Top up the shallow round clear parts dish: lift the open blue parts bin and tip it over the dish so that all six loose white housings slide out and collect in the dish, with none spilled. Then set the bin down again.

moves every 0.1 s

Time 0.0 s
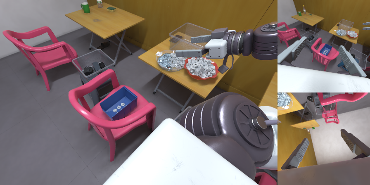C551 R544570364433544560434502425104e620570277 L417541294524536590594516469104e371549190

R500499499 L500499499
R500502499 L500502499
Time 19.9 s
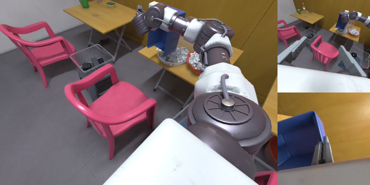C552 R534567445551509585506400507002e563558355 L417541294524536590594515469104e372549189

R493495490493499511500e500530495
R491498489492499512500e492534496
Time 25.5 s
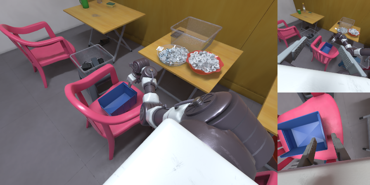C552 R488671405474594522570503571046e515623319 L417541294524536590594515469104e372549190

hold
hold
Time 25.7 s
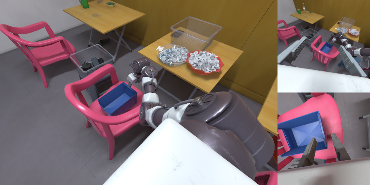C552 R488671404474594522570503571046e514623319 L417541294524536590594515469104e372549189

hold
hold
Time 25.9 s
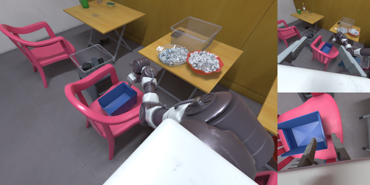C552 R488671404474594522570503571046e515623319 L417541294524536590594515469104e372549189

hold
hold
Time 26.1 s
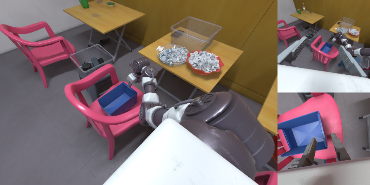C552 R488671404474594522570503571046e515623319 L417541294524536590594515469104e372549189

hold
hold
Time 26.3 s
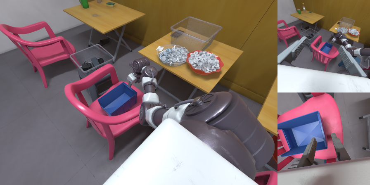C552 R488671404474594522570503571046e515623319 L417541294524536590594515469104e372549189

hold
hold
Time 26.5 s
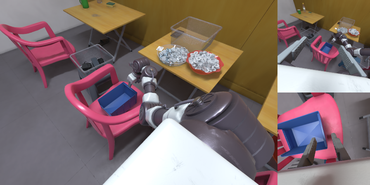C552 R488671404474594522570503571046e515623319 L417541294524536590594515469104e372549189

hold
hold
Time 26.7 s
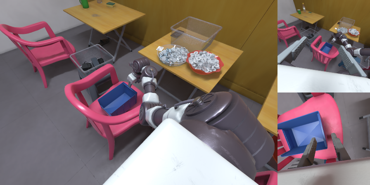C552 R488671404474594522570503571046e515623319 L417541294524536590594515469104e372549189

hold
hold
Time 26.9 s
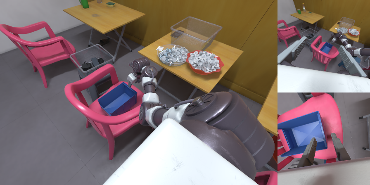C552 R488671404474594522570503571046e515623319 L417541294524536590594515469104e372549189

hold
hold
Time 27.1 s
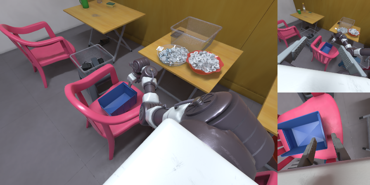C552 R488671404474594522570503571046e515623319 L417541294524536590594515469104e372549189

hold
hold
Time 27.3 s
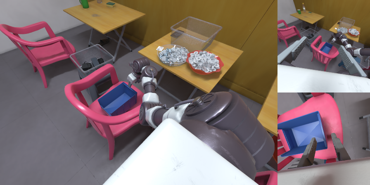C552 R488671404474594522570503571046e515623319 L417541294524536590594515469104e372549189

hold
hold
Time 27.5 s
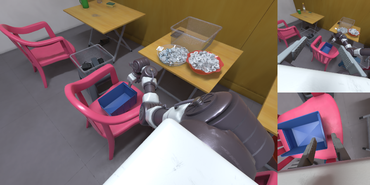C552 R488671404474594522570503571046e515623319 L417541294524536590594515469104e372549189

hold
hold
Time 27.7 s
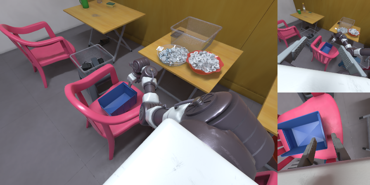C552 R488671404474594522570503571046e515623319 L417541294524536590594515469104e372549189

done
